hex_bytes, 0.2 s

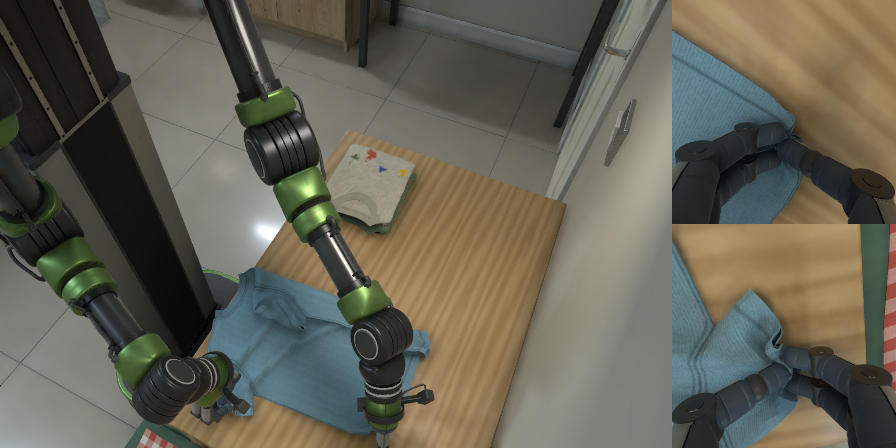R -218 1010 330, -2 100 -3, -55 -3 -84, 0, tips 0 -5 139, 12 7 143, -12 8 143. L 72 1009 293, 0 100 1, 7 1 -100, 0, tips 0 4 139, 12 -8 143, -12 -8 143. Base. Camera 1805, 0 81 59, 100 1 0

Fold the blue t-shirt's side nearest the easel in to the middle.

7FB7EC7FC800800800FFF8008107F38007E77FE8008008007FF7EE807800800800FFF8007EA7F38008157FE8008197F4800800800
